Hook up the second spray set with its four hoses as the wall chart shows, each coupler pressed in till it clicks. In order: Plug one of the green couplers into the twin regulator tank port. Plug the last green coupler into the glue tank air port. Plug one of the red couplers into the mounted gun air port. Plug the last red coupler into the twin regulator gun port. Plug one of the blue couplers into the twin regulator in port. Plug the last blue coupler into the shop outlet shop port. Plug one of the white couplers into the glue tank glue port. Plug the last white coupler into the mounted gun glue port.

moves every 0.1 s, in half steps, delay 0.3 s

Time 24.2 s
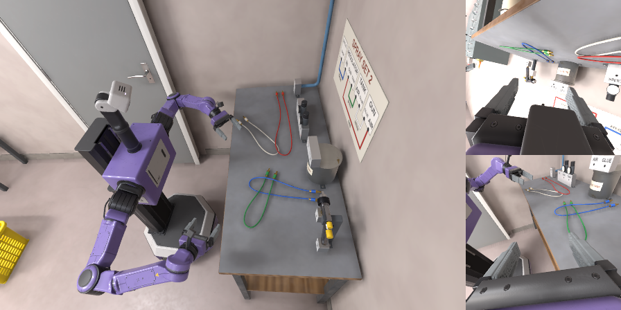C551 R438730351530542585595495469094e339726300 L464734474562537431573505568094e369740563

hold
R500496500 L500496500
R500488500e500488500 L500488500e500488500
R500474500e500474500 L500474500e500474500
R500458500e500458500 L500458500e500458500
R500444500e500448500 L500444500e502448500
R500434500e502442500 L500434500e504440501
R500432500e502438500 L500432500e504438501
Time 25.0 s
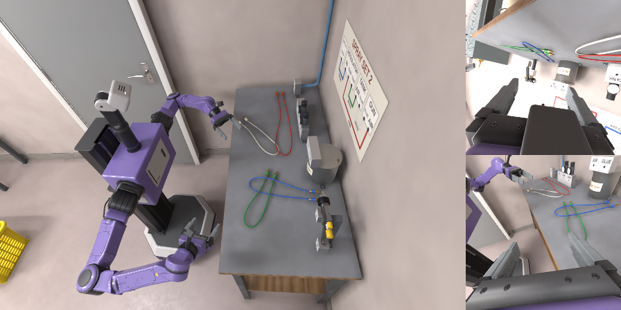C551 R438728351530542585595495469094e339723300 L464731474562537431573505568094e369737564

R500434500e500438500 L500434500e502438500
R500438500e500438500 L500438500e500440500
R500438500e500438500 L500436500e500438500
R500438500e500438500 L500438500e500438500
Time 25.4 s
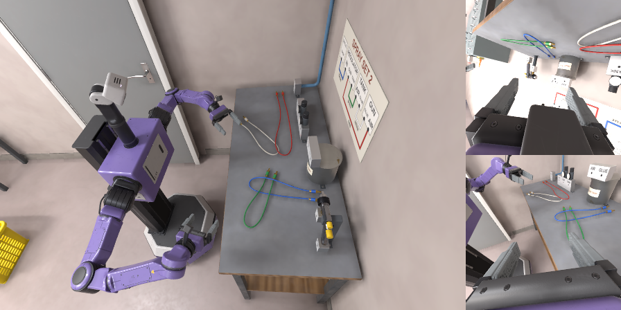C551 R438718351530542585595495469094e340713300 L464721474562537431573505568094e369727564

R500440500e500440500 L500440500e498438500
R500438500e500438500 L500440500e498438500
R500438500e500438500 L500440500e498438500
R500438500e500436500 L500436500e500438500
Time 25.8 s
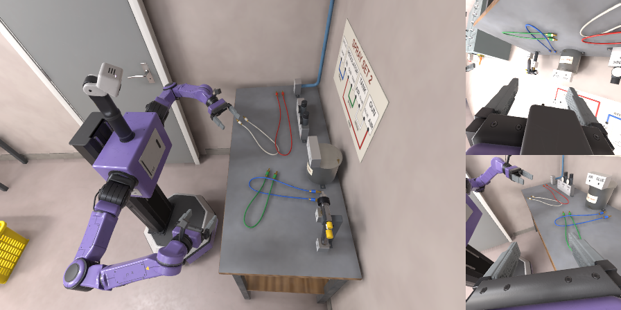C551 R438709351530542585595495469094e340706300 L464712474562537431573505568094e369720564

R500438500e500438500 L500438500e500438500
R500440500e498440500 L500440500e500440500
R500444500e498442500 L500444500e498442500
R500454500e498444502 L500452502e494444499
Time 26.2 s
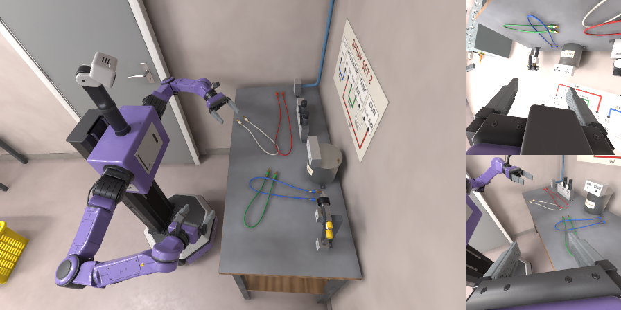C551 R438698351530542585595495469094e340694300 L464702474562537431573505568094e369708564

R500466500e498458502 L500466502e494458499
Re500472500
hold
R500496500
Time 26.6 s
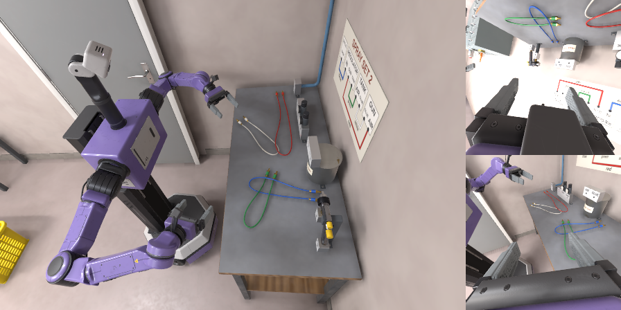C551 R438690351530542585595495469094e339685300 L464693474562537431573505568094e369699563

hold
hold
hold
B501500500
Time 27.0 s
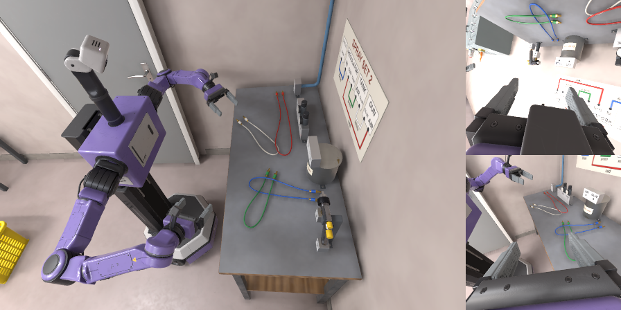C551 R438688350530542585595495469094e339683300 L464692474562537431573505568094e369698563

B508500503
B520500508
L504500499 B534500514
L511504498 B545501520
B555501524
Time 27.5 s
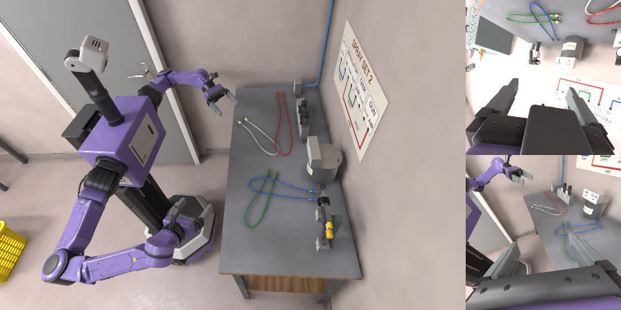C551 R439688351530542586595495469094e344683299 L464691475562537431573505568094e371698563

L504502501 B563502527
R502500502 B567502527
B567502528
B565501525
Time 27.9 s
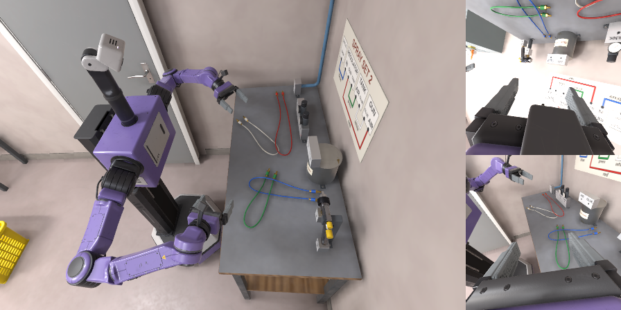C551 R460688353526542587596495474094e364683298 L479691478565537434570505572094e379698562

B559501523
B551501521
B540501518
B527500511
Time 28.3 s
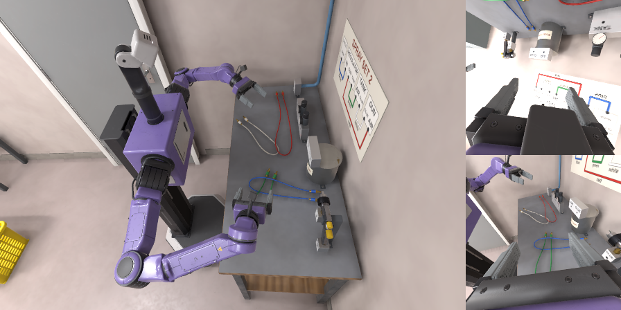C551 R497688361518542589598496482094e410683297 L505692486570537440563505577094e400698562

B513500505
hold
R491496497
hold
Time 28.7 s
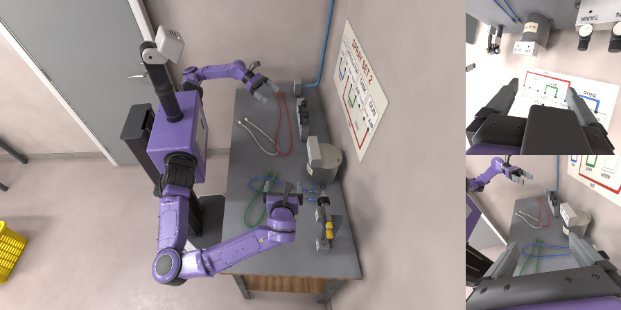C551 R515689366514543589599496486094e427683298 L518692492573538443560506580094e408698562

hold
L504502500
hold
hold
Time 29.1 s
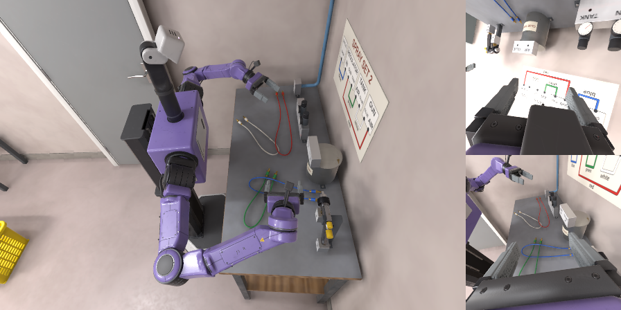C551 R514688365514542589599495486094e427683298 L517691492573537443560505580094e408698562

hold
hold
hold
E496506
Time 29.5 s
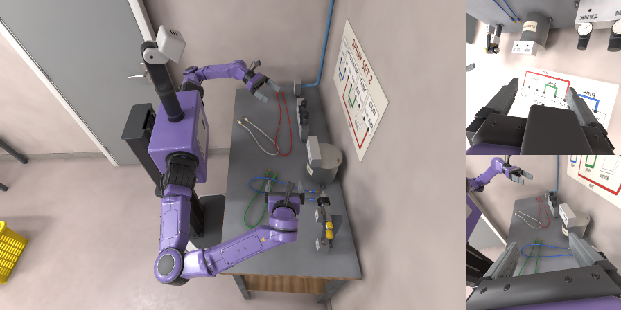C551 R514688365514542589599495486094e427683298 L517691492573537443560505580094e408698562

E481526
E460555
E443577
E441581
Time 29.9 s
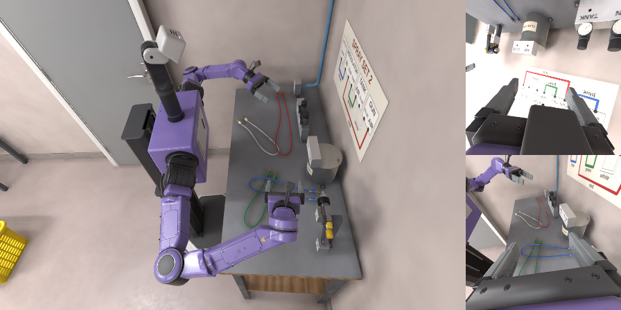C551 R514688365514542589599495486094e427683298 L517691492573537443560505580094e408698562

E455560
hold
hold
hold
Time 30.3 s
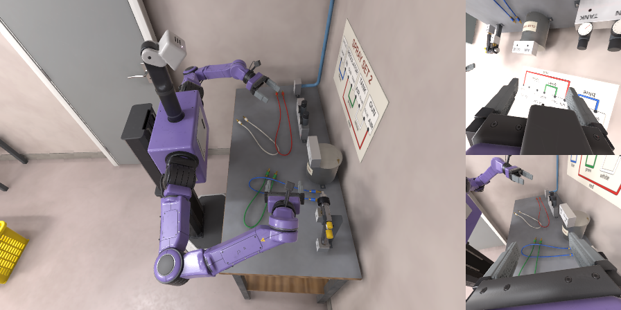C551 R514688365514542589599495486094e427683298 L517691492573537443560505580094e408698562

hold
hold
hold
hold
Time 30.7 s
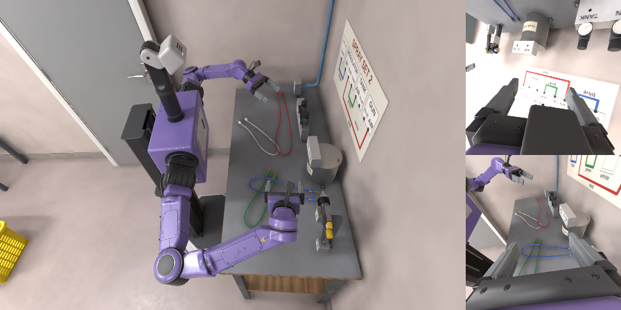C551 R514688365514542589599495486094e427683298 L517691492573537443560505580094e408698562

L500502500
L502506502504500502500
L506516504510502505500
L510526507517504507500
L515538509525504510500
L517548511531506514500
L521554516539508517500
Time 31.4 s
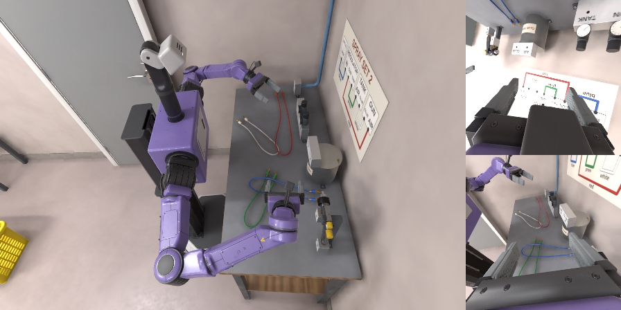C551 R514688365514542589599495486094e427683298 L518693492572540444560504580094e408697563

L523562518545510519500
L527566518551514520500
L529570516556516522500
L531570514560518523500e595404495
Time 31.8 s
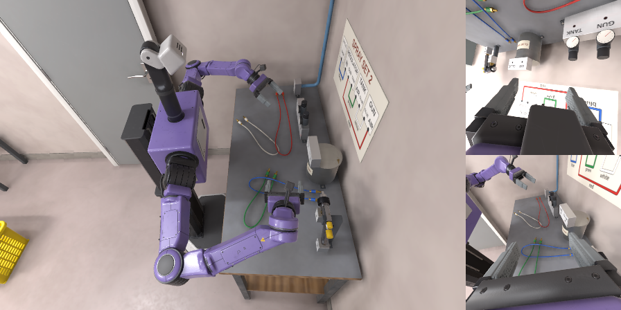C551 R514688365514542589599495486094e427683298 L521701494566557450564493577094e415687565

L531570510562522525500e608408482
L532570502564524525500e617416471
L535566491564528525500e630426456
L536564477564532523500e637434440
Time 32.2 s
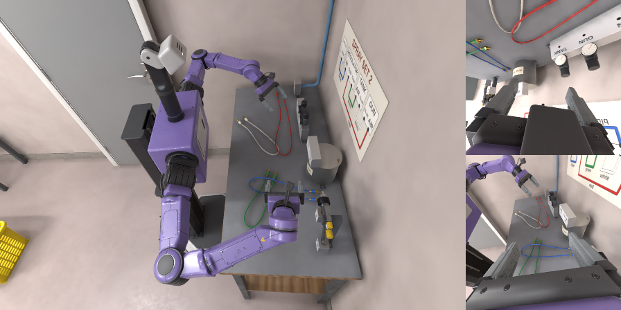C551 R514688365514542589599495486094e427683298 L525711497555575464571480567094e425676566

L533562462564534523500e640442424
L530562446562536523500e641454409
L525560430560538523500e638468394
L519560413555540520500e634484380
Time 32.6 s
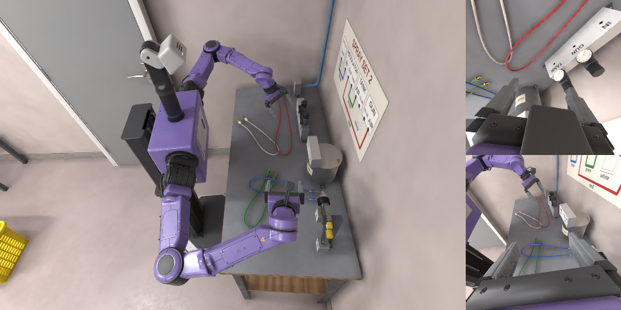C551 R514688366514542589599495486094e427683298 L531723495538592489585470543094e450661557

L510560398551542520500e622500373
L499560386547542518500e611512364
L487560375543540517500e597524361
L476558366537540517500e583534358
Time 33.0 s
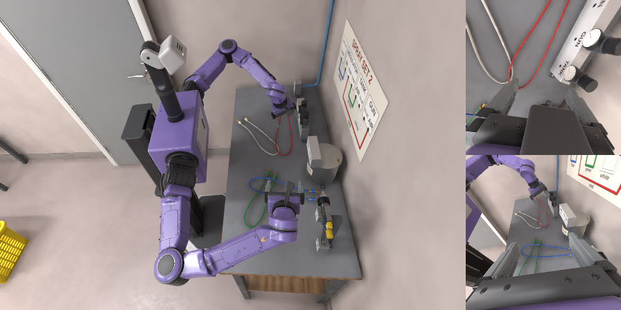C551 R514688365514542589599495486094e427683298 L535732484527596510594471517094e466657545

L464556361531538516500e567540359
L454552362527536516500e553546362
L446548368523534514500e538548371
L439544375519532513500e525544378
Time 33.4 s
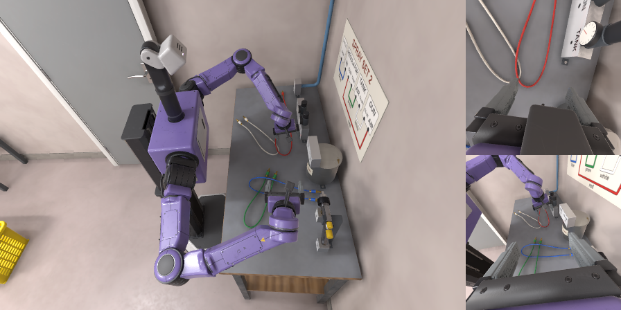C551 R514688365514542589599495486094e427683298 L533741465521594527598481490094e483660523

L437538385515528511500e514542391
L436532397511524511500e507540402
L439526411509520509500e500532418
L445520428508518507500e497526430
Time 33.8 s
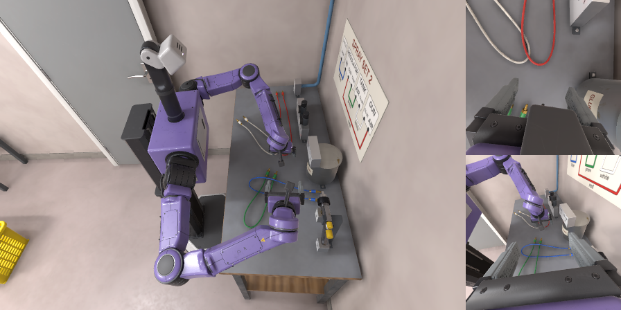C551 R514688365514542589599495486094e427683298 L524750442519591536594493468094e491669497

L456516443506514506500e496524450
L469510460504510504500
L480506476
hold
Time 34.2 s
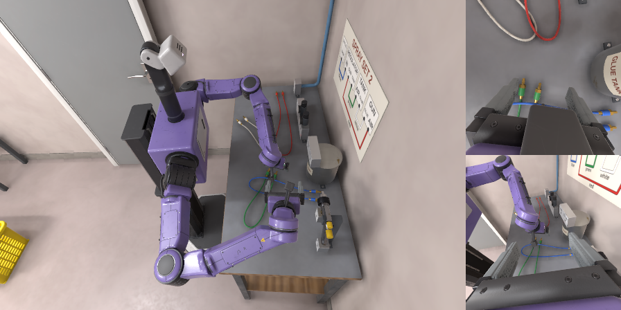C551 R514688365514542589599495486094e427684298 L515754429519590539591498458094e491674485

hold
hold
L498516498502502500460
L500532498504502498460
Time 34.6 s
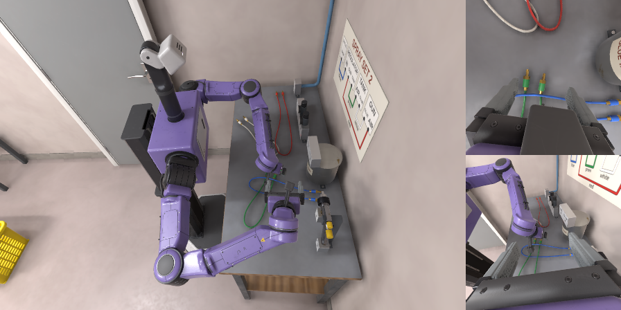C551 R514688365514542589599495487094e427683298 L512754426519590539590500456094e491675482

L500548498504502498460
L500556500506502496480
L500556500506502496500
L498550500
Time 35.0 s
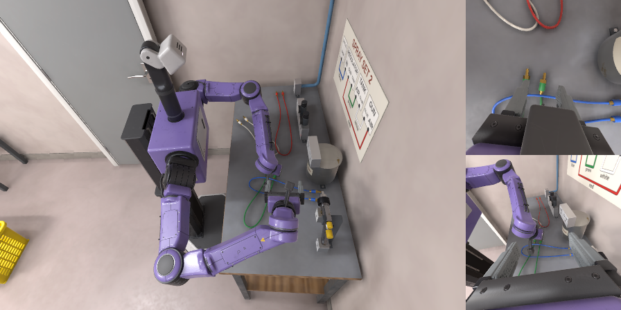C551 R514688365514542589599495486094e427683298 L512757425520589540590500455054e491676481

L500534500502502498500
hold
L500506500
hold
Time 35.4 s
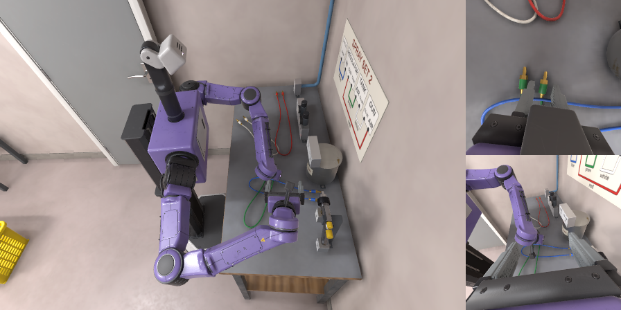C551 R514688365514542589599495486094e427683298 L512766425521588543589500455034e490682477

hold
L500500500500500500466
hold
hold
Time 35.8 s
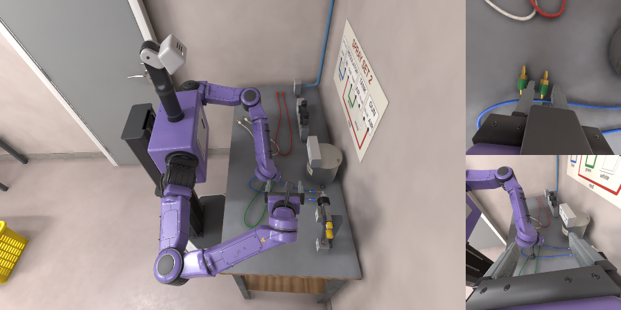C551 R514688365514542589599495486094e427683298 L512767425522588543589500454034e490682477

hold
hold
hold
L502496520
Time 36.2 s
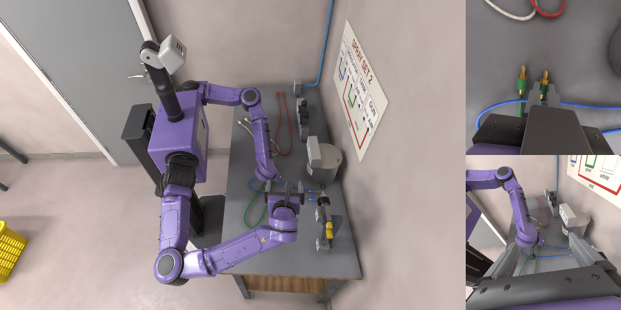C551 R514688365514542589599495486094e427683298 L512767425522588543589500454014e489682477

L507492543
L518486578
L528482602500502500500
L547480622500504502500
L566478629500508504500
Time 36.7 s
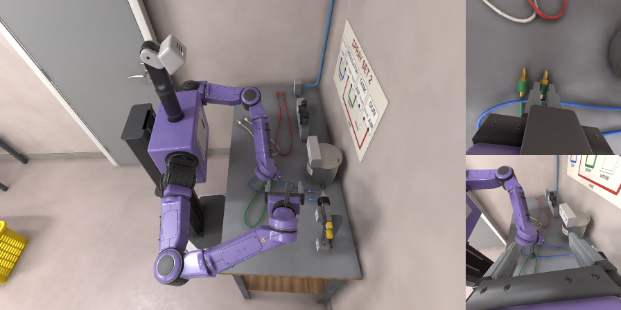C551 R514688365514542590599495486094e427683298 L513767429522588543589500454014e491681482

L586474633499512508500
L600466634499518510500e485468613
L594446634499522510500e477462613
L582422635499526510500
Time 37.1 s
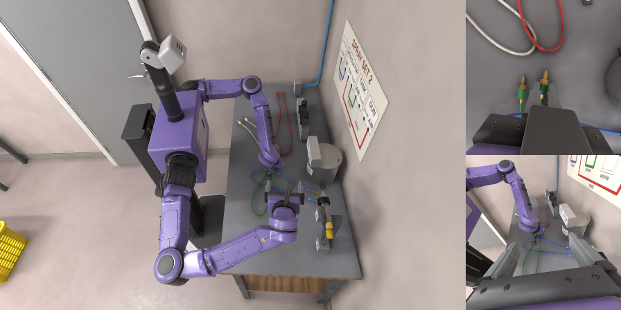C551 R514688365514542590599495486094e427683298 L520764447522588542587501452014e491675499

L558396629499530508500
L537382625499534510500
L519384624501544510500
L507402625503554510500
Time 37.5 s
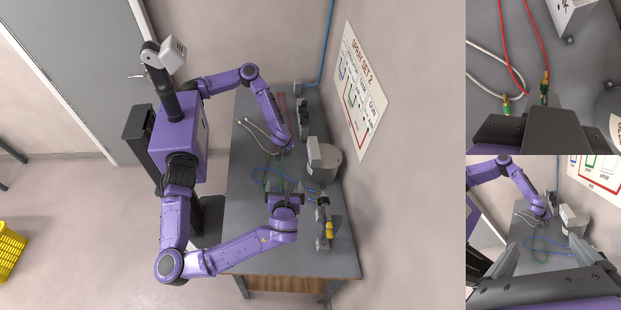C551 R514688365514542590599496486094e427683298 L535755468522590538581505441014e487668517

L499442618503566510500
L494486606503572508500
L489530591503578508500e421524592
L486558577504578506500e428540581
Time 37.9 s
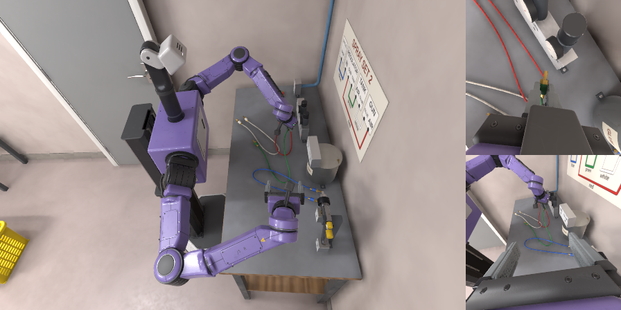C551 R514688365514542590599495487094e427683298 L538737488526591532563509423014e475658536

L485572565504574506500e437544565
L486574555504568504500e446542552
L489562541504554502500
L492548529502540502500
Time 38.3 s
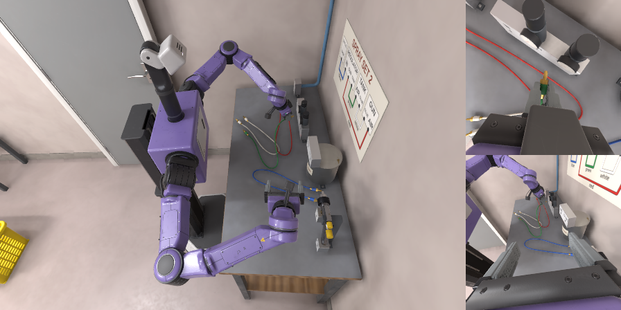C551 R514688365514542590599495486094e427683298 L537741503533592521526512404014e463662549

L493528517502524500500
hold
L498504502500504500500
L500500500
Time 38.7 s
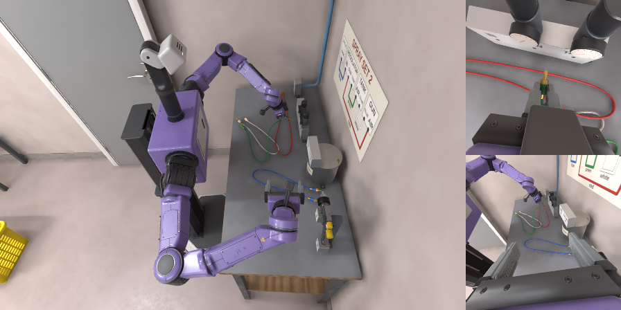C551 R514688365514542589599495487094e427683298 L535751510537592512497514401014e457667554

hold
hold
L507504486
L514510471
L526518450
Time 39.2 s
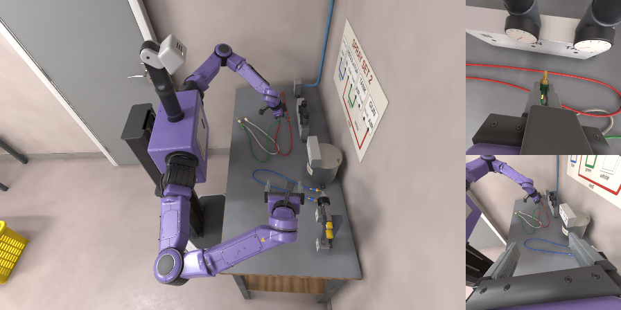C551 R514688365514542589599495486094e427683298 L535752510537592511493514401014e457667555

L533522436
L539524435498502500500
L540520443
L537512461
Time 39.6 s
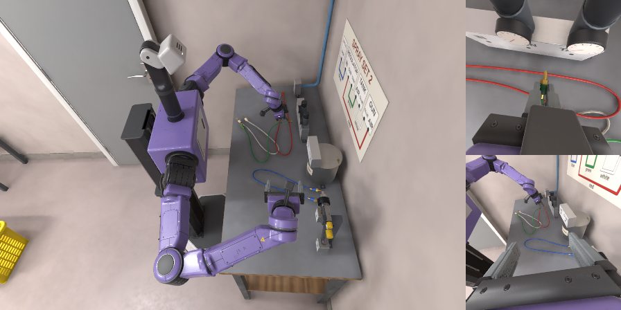C551 R514688366514542589599495486094e427683298 L537753507537592511494514401014e461667552

L534506479
L529502490
L526500496
L524500498
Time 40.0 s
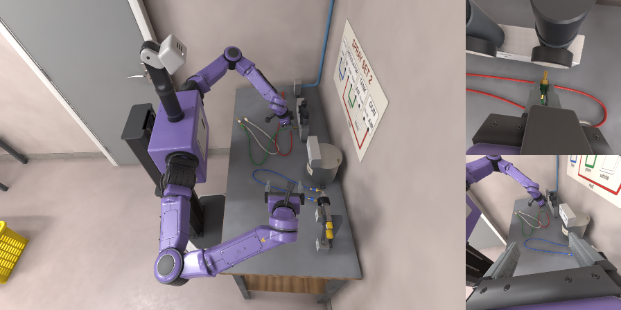C551 R514688365514542589599495486094e427683298 L544757497537592510493513401014e471668544

L524498498
hold
hold
hold
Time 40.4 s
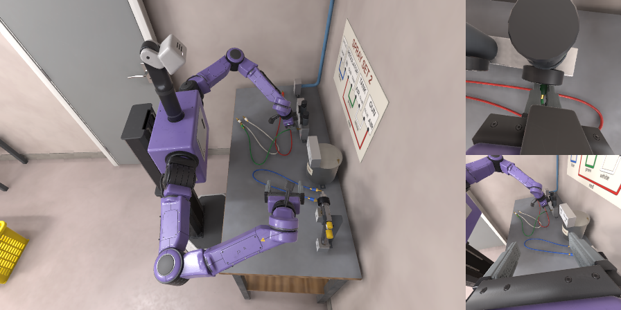C551 R514688365514542589599495486094e427683298 L548757496537593510493513401014e473668541

hold
L512498501
L518498499
L522498500
L526500498
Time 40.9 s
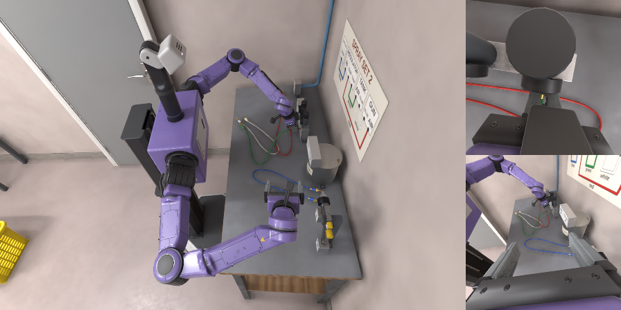C551 R514688365514542589599495487094e427683298 L549757496536593510493513401014e473668541

L528500498
L528500498
hold
hold
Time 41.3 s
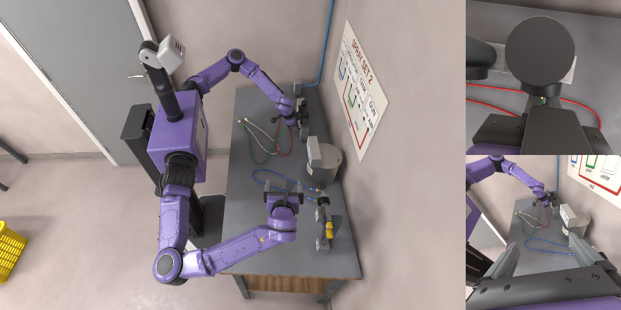C551 R514688365514542589599495487094e427683298 L550757496535593510493513401014e475669539

hold
hold
L512500501
L502500500e489504513
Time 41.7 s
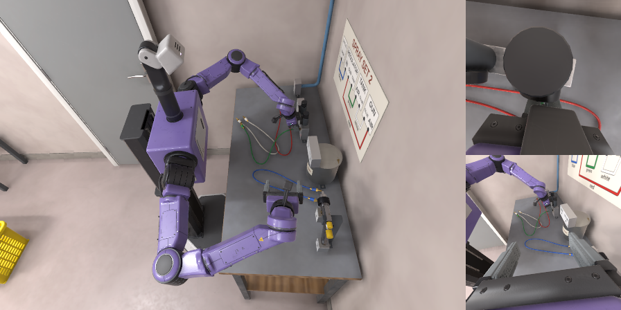C551 R513688366514542589599495487094e427683298 L550757496534593510493513401014e475669539

L498500502
L494500502
L494500500
hold
L494498500
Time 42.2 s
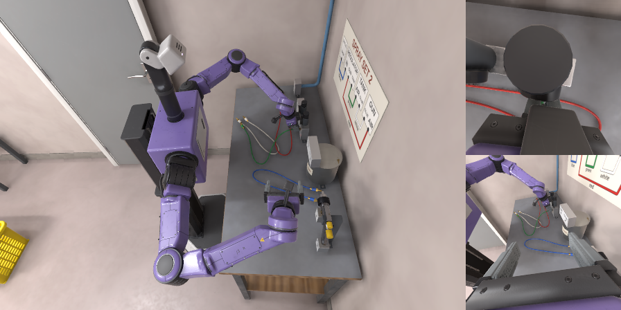C551 R514688365514542589599495486094e427684298 L550757496536593510493513401014e474669540

L494498502500500500500
hold
hold
L494498502500500500519
L496498500
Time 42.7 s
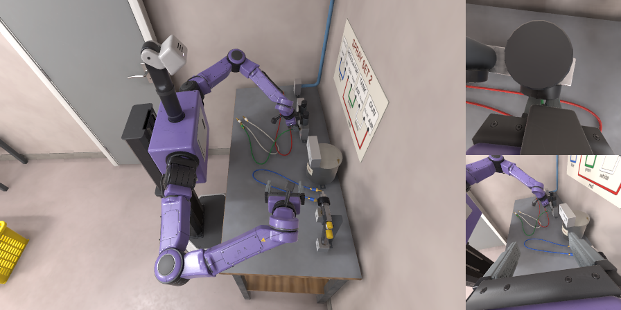C551 R515688365514542589599496486094e427684298 L550757496537592510493513401014e473669541

L500498500
L502498498
L494486498
L480468496500498500500
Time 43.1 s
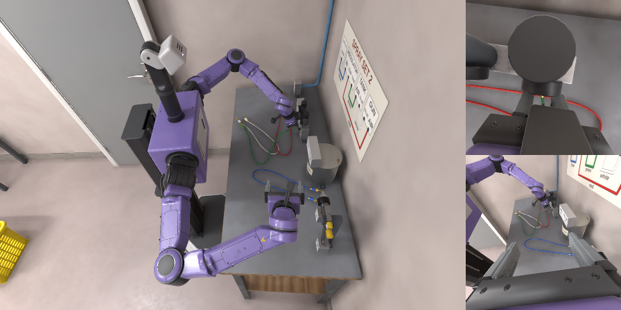C551 R514688365514542589599495487094e427684298 L550757496537592510493513401033e473669541

L454448500500486500500
L431438507498470500500
L415454514498452498500
L410476521496436498500
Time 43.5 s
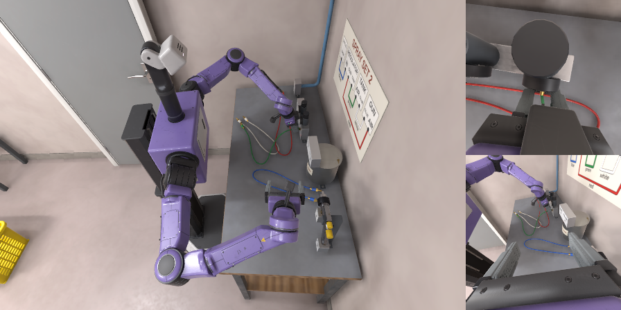C551 R514688365514542589599496487094e427684298 L547753496537592510495513401033e471667542

L410496527496428498500e474496522
L412506529496422498500e481506519
L411510531496422496500
L411512531498420496500
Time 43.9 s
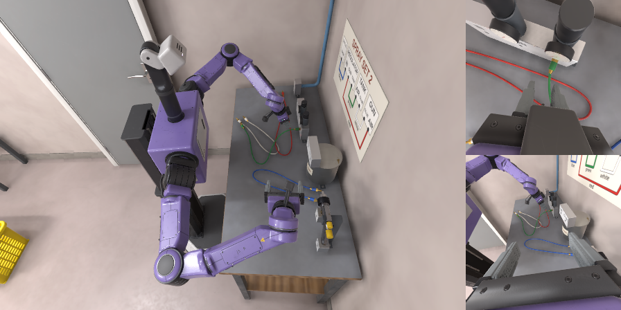C551 R514688365514542590599495487094e427684298 L534747498534592519524511404033e466663547

L410512529498422496500
L410512529498422496500
L410512527498422496500
L410512529500420496500
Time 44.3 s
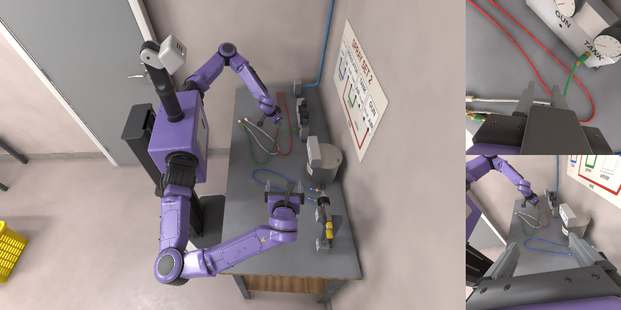C551 R514688365514542589599495487094e427683298 L522749503527592529558509419033e463664549

L410512527500420496500
L410512527502420494500
L410512527502422494500e472524522
L408512527502422496500
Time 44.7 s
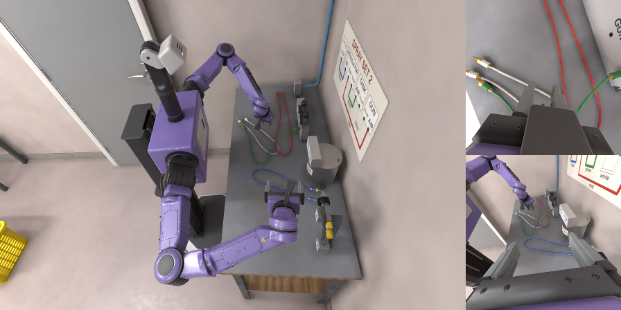C551 R514688365514542589599495487094e427683298 L506751508514591538589506455033e460665552

L410512525502422496500
L412510523504424496500
L416510522504428496500
L424508518504436498500
